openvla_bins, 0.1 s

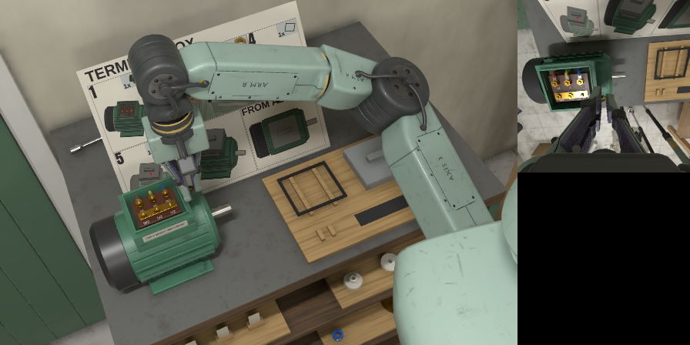R -111 17 1019, 8 62 78, 95 -29 13, 7. Base. Camera 1855, -8 -62 -78

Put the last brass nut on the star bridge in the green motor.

125 130 128 128 124 123 14 128 128 128
